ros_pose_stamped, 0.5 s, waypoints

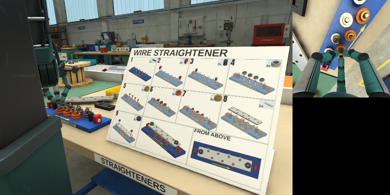R 415 174 73, 0 0 -100, -85 52 0, 13, tips 0 -15 152, 12 7 152, -14 8 152. Base. Camera -318 -270 295, 95 12 -28, 11 -99 -5
pose: {position: {x: 0.4147, y: 0.1741, z: 0.0727}, orientation: {x: 0.489, y: -0.872, z: -0.001, w: 0.002}}
gripper: {position: 0.0134}
thumb: {thumb_x: 0.0000, thumb_y: -0.0148, thumb_z: 0.1519}
index: {index_x: 0.0116, index_y: 0.0067, index_z: 0.1522}
middle: {middle_x: -0.0144, middle_y: 0.0083, middle_z: 0.1524}
base: {forward: 0.0000, left: 0.0000, turn_left: 0.000}

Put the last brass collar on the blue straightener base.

pose: {position: {x: 0.4147, y: 0.1741, z: 0.0507}, orientation: {x: 0.489, y: -0.872, z: -0.001, w: 0.001}}
gripper: {position: 0.0000}
thumb: {thumb_x: 0.0000, thumb_y: -0.0048, thumb_z: 0.1467}
index: {index_x: -0.0013, index_y: -0.0007, index_z: 0.1449}
middle: {middle_x: -0.0011, middle_y: 0.0007, middle_z: 0.1447}
base: {forward: 0.0003, left: 0.0000, turn_left: 0.001}
